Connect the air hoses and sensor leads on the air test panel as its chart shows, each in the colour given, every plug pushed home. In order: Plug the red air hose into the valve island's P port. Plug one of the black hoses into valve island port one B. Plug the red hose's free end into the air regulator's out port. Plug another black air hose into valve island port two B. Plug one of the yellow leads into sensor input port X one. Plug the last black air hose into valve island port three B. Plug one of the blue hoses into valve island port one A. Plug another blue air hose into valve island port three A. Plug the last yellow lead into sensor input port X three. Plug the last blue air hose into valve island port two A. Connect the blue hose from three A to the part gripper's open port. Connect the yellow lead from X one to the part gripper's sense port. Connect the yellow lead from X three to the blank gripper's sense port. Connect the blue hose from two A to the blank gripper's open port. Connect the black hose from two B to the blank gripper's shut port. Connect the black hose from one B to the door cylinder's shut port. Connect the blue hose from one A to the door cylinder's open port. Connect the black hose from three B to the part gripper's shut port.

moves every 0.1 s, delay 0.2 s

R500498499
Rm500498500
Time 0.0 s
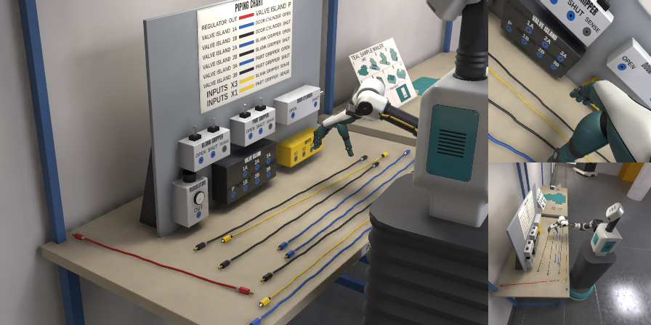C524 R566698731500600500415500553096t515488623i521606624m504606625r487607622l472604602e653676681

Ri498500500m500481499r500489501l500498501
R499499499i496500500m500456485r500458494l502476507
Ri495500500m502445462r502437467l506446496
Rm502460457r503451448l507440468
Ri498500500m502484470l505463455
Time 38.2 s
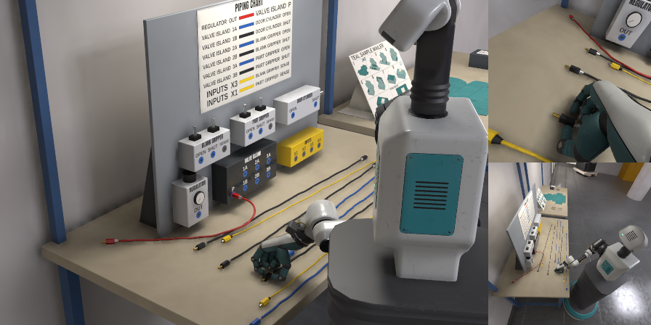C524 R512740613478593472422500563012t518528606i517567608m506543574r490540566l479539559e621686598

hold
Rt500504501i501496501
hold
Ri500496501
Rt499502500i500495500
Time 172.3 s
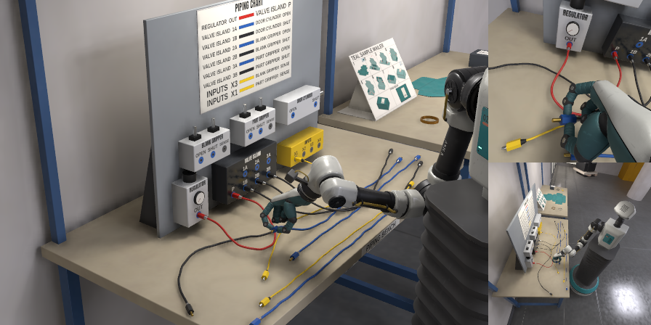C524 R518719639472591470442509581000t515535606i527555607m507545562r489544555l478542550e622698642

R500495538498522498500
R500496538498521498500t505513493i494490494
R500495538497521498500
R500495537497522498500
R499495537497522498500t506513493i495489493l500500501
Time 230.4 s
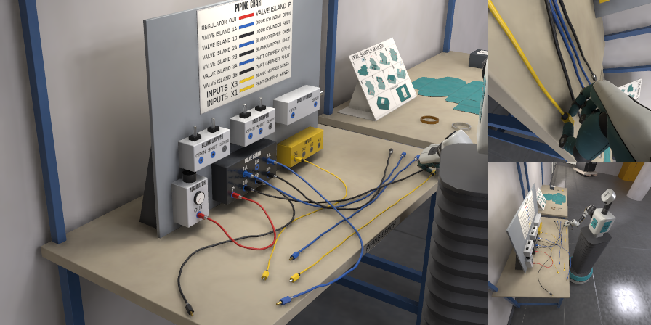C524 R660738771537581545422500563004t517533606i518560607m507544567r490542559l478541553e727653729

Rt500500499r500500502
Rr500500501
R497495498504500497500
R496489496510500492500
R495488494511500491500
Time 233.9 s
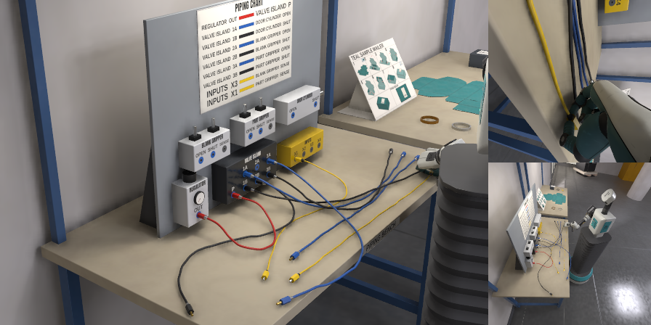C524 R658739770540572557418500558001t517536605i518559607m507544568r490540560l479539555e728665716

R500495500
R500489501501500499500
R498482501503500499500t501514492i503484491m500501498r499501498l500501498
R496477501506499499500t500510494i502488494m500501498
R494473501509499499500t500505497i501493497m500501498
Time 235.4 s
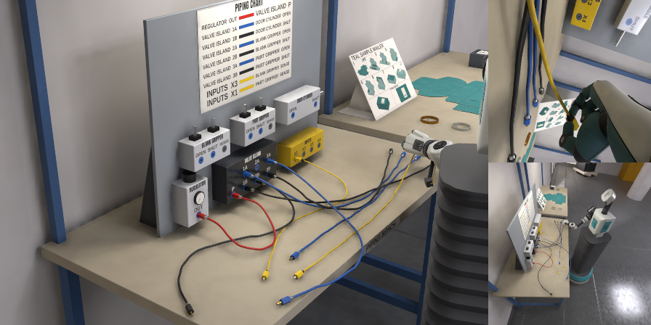C524 R644717781536532588411485542003t518534605i518559607m507545563r490543555l478542550e721673714

R455499520500482489500t501512494i502489494
R455499517497482489500t501514492i502487492
R454499515496482489500t501516491i503485491
R454498512496482489500t502517490i503484490
R454499509495482489500
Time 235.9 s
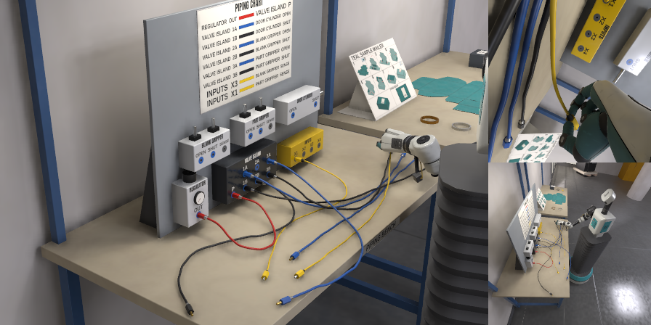C524 R623717791517525595401501517002t518535605i520558607m507545563r490543555l478542550e711676721

R456498506494482490500t502519490i503482490
R460499503493483491500
R463498500491483492500
R467498497489483494500
R471497496488483495500
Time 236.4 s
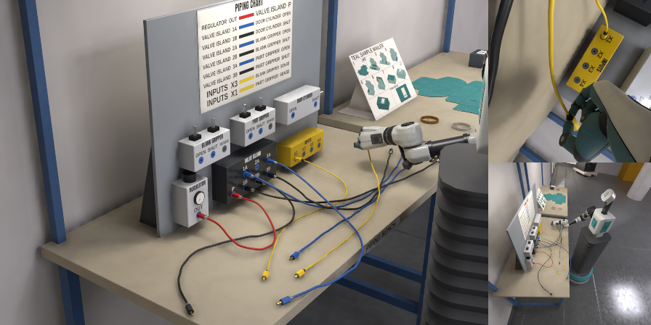C524 R602718794494532595402518488002t518535606i518558608m507545563r490543555l478542550e701679726

R474498495487484495500
R476498494486484496500
R478499492485484496500
R479499491485484497500
R479498489485484497500i504482488
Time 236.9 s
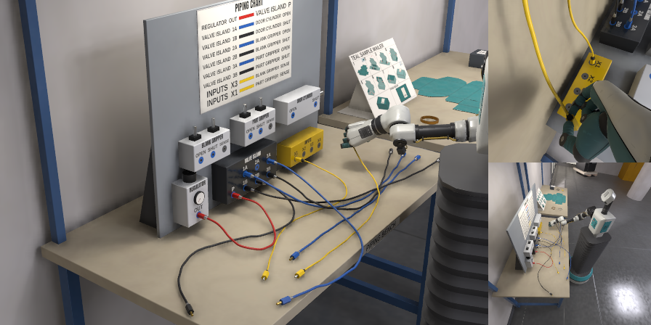C524 R588718792474551582411520459001t518535606i518558608m507545563r490543555l478542550e694678731

R481499489485484497500
R482500489485484498500
R483501489485484499500
R483503490486486499500
R483505493488488499500
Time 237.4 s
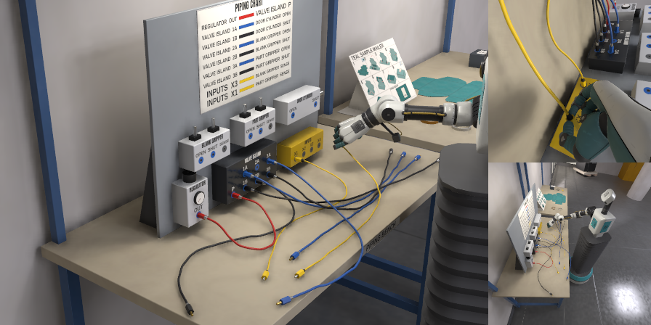C524 R578719787458569559426511434001t518535606i518558608m507545563r490543555l478542550e687672740

R482508498491491499500
R482510503494493500500t501515492i503485491m500500499
R481512508496496500500t500510495i502489494
R482513510t500508496i502491495
R483512510t500509495i502490494
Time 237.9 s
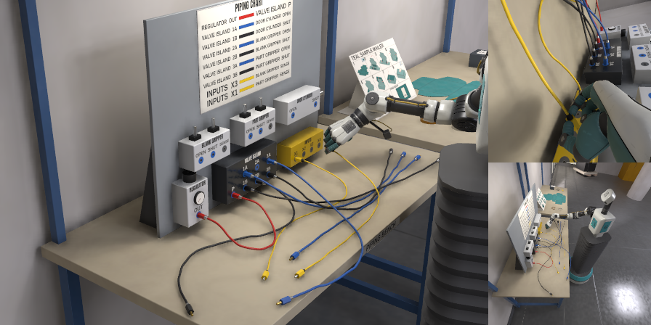C524 R570724785450577539438501421002t518535606i519558608m507545562r490543555l478542550e672673741

R487510509t501511494i503489493
R491506506t500509496i501491495
R494503503
Rt501509496
R500499500m500500501
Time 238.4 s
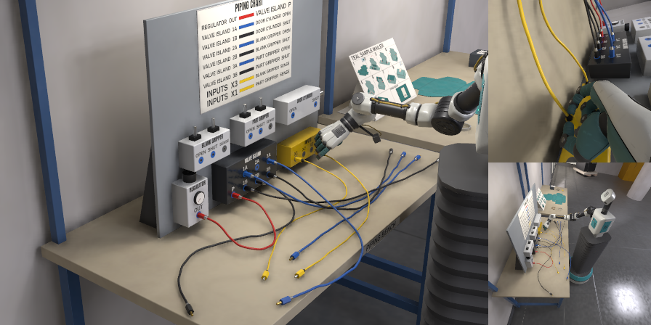C524 R563729790450578538439500421002t517534606i520558608m507545562r490543555l478542550e657674739

R501498500
hold
hold
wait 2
R502497498
R503497498
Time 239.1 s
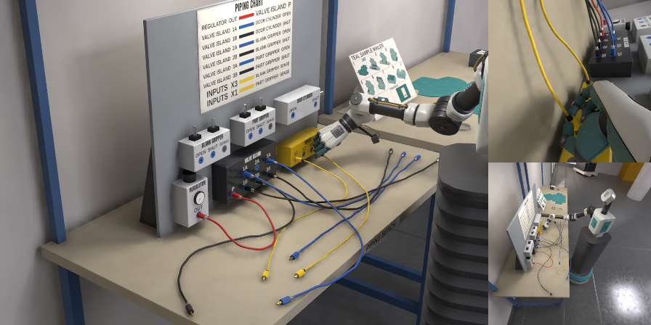C524 R562730791450578538439500421002t517534606i518558608m507545563r490543555l478542550e655674739

hold
hold
hold
R499496499499497498500
R498494500497495496500
R497493500
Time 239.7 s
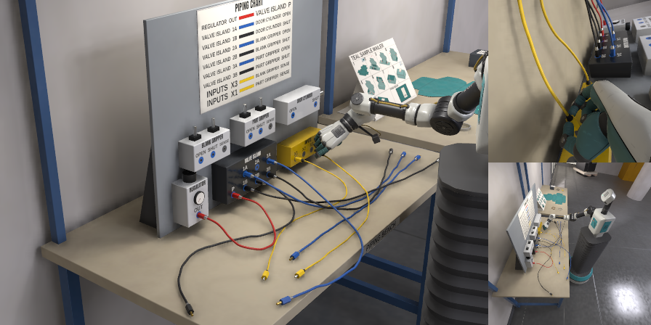C524 R563729790450578538439500421002t517534606i518558608m507545563r490543555l478542550e656674739

R498496500
R498498500
R497497501
R497497501
R496497501
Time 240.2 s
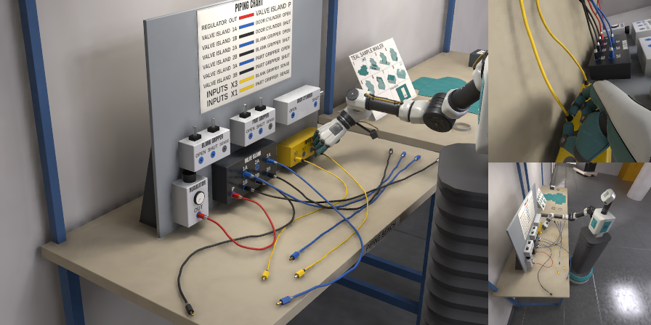C524 R561728791452581534442500418002t517534606i518558608m507545563r490543555l478542550e650671740

hold
Rt501510495
Rt501512494i502489494
Rt502514492i503487492
Rt502516491i503486491
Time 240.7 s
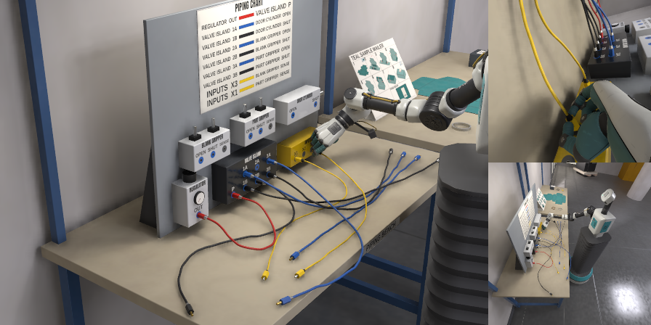C524 R560728792452581534442500418002t518534606i518558608m507545563r490543555l478542550e648671740

R500497500502500502500i503486492
R500497500505500507500t501513493i503488493
R501496500508500511500t500511494i502489494
R501497499509500513500t499510495i499491495
R500496498509501513500t500509496
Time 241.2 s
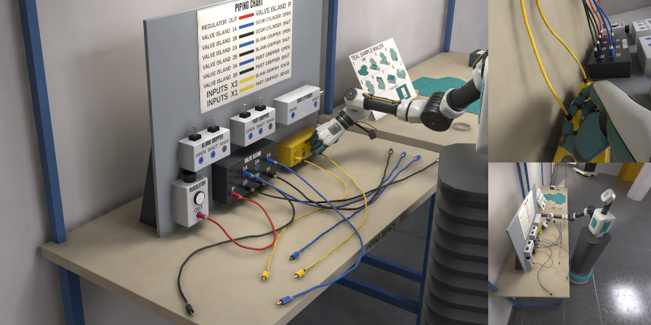C524 R560728792449578536442500418002t519535606i521558608m507545563r490543555l478542550e650671740

R500495499510502513500t500508496i500493496
hold
R500495500500501499500t499508496
R499496501496500494500
R499496500496500495500
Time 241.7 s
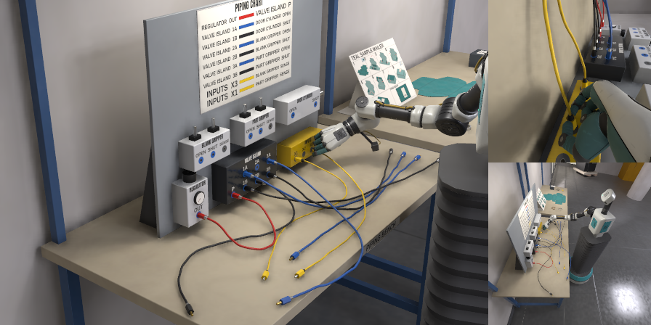C524 R560727792436562546441500419003t519534606i518559608m507545563r490543555l478542550e660675739

hold
Rt499507497i501493497
hold
R500497500t499509495i502490495r500500501l500500501
R500497501501496500500t501517490i504483490m500499501r500499502
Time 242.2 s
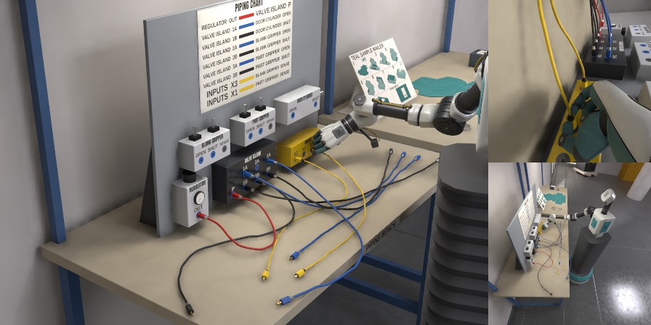C524 R560727792440567544441500419003t519534606i518559608m507545563r490543555l478542550e658674739

R500497501501493500500t502525483i505477483
R500497501500491500500r499500500
R500496501500492500500r500501499
R500496501500494500500i505476482m500501499
R499496501
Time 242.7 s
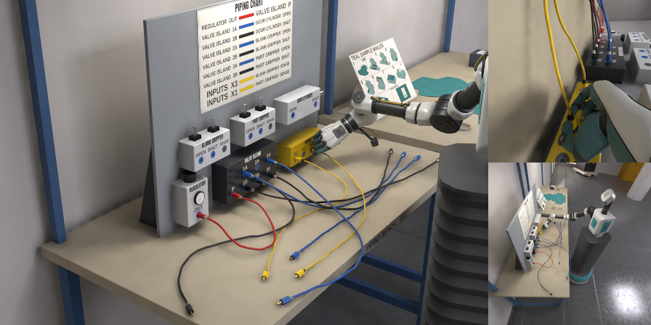C524 R560727792437567540447500415001t520535606i519559608m507544564r490542557l478542551e655672740

hold
hold
hold
R498496502500500500500
R497495503500499500500
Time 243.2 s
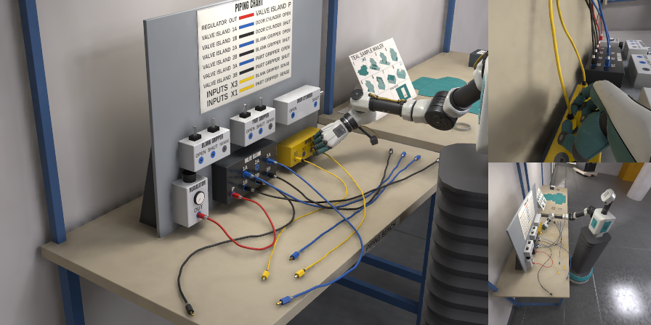C524 R560727792435567536452500412001t521536606i519559608m507545563r490543556l478542551e652671741

R496495504
R495495505
R494495505501499500500
R493494506
R493494506501499501500t498522484l500500499
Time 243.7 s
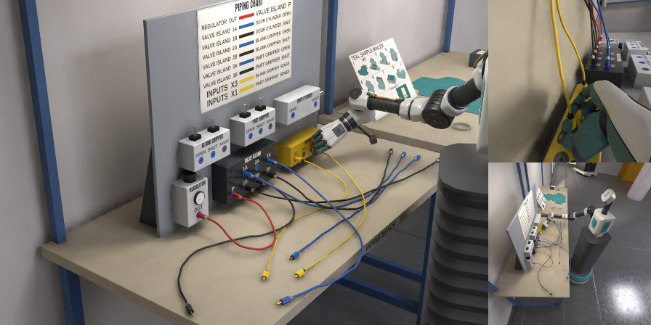C524 R559727793435567535453500412001t521536605i519559608m507545563r490543556l478542551e649669741

R495494505
Rt500523484i505476483
R496493504501500500500
hold
hold
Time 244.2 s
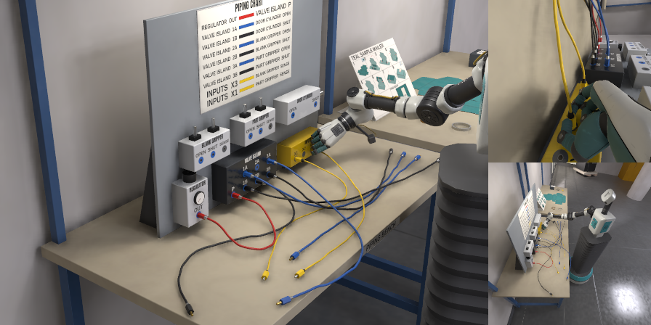C524 R558727794434567533455500411001t522537605i519559607m507545563r490543556l478542551e646667742

R496494504500500501500
hold
hold
hold
R498494502
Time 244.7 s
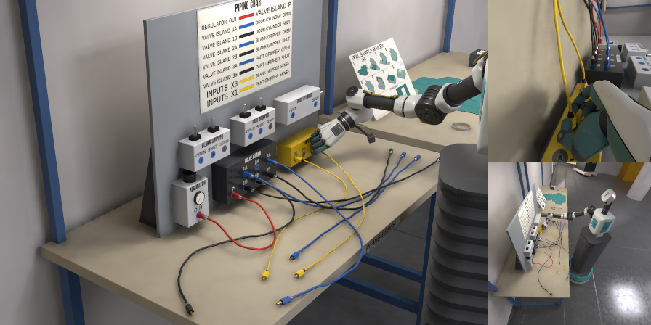C524 R558727794434567532456499410000t523537605i519559607m507545563r490543556l478542551e644666742

R500495500
R502496498
R503496496
R503496496
hold
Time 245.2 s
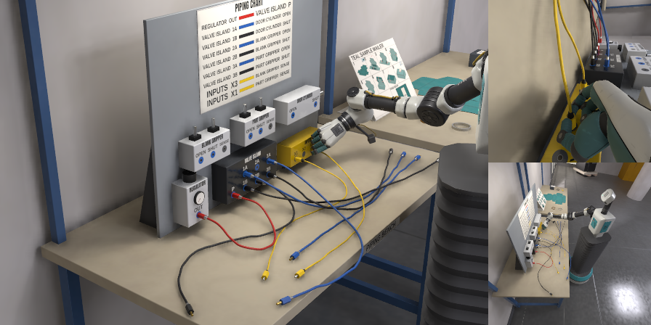C524 R558727794433567533455500411000t522537605i518559608m507545563r490543556l478542551e646668742

hold
R502497497
hold
hold
hold
Rt500520486i505479485
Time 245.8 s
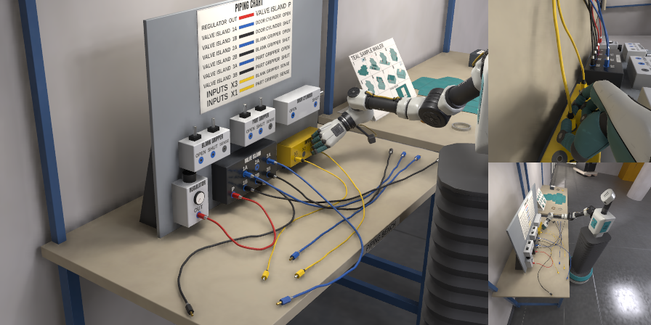C524 R558727793434567533455500411000t523537606i518559608m507545563r490543556l478542551e648668742

Rt499509495i502490495
Rt500499500i500501500
R502497498t500497500i500503500
Rt500496501i499504500
Rt498492501i499506499m500499504r500498503l501499503
Rt496494501i499506499m500498507r500497504
Rt496497499i500503499m500498507r500498507l501498506
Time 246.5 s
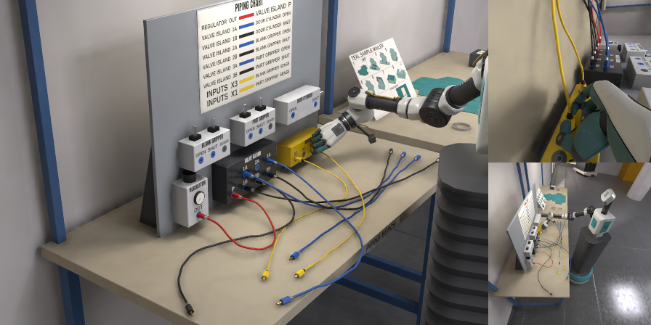C524 R558727793434567533455500411005t522533606i518562608m507545563r490543556l478542551e648668742

Rm500500506l500499503
R502495497i500499500m500500504r500500504
R505492496t499500500m500500503l500500502
R509487495501501500500r500500502
R512483494500503500500
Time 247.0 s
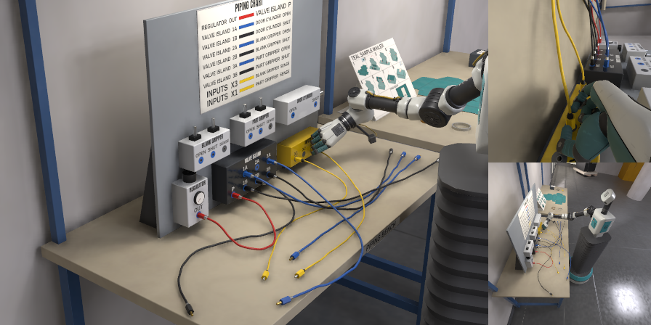C524 R558726793434567533455500411012t518528606i517567607m507544572r490540564l478540556e648668742

R517481495500506500500l500500502
R522481495500509500500
R528484497500513500500
R532488499499516500500
R535493502499519500500l501500500
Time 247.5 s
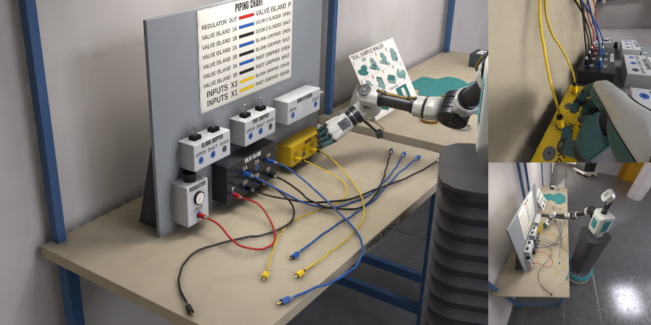C524 R565720792437567538449500414011t518528606i517566607m507543574r490540566l478539559e665671743

R535496503499521500500
R534498503499520500500
R532498503499519499500
R531500503499518497500
R532502504498518495500
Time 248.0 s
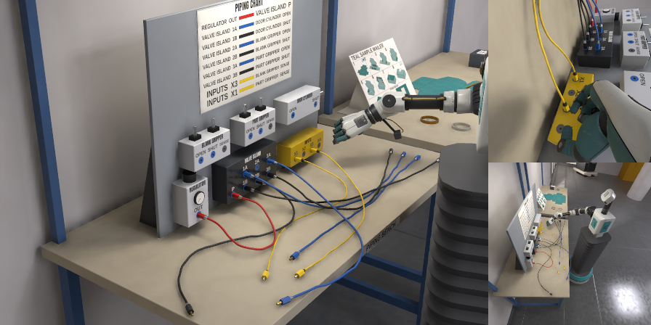C524 R581717794451568554425499434011t517528606i517566607m507543574r490540566l479539559e689662747

R534505505498518494500
R535508507497518492500
R536511507498519492500
R535510508499520492500
R535509507500521494500
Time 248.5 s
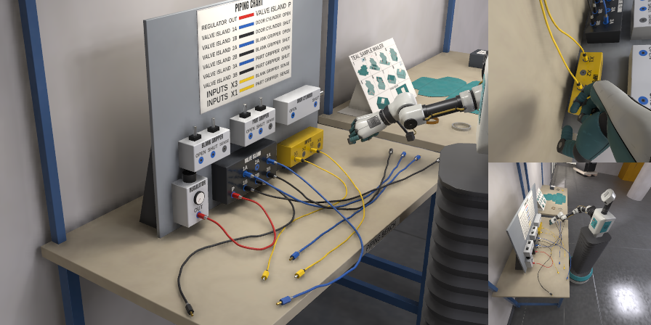C524 R598720797474573563410505458011t517528606i517566607m507543574r490540566l479539559e700655748

R533506506501521496500
R530502504503520500500
R526499501504519504500
R524497499504518506500
R523498497504518508500
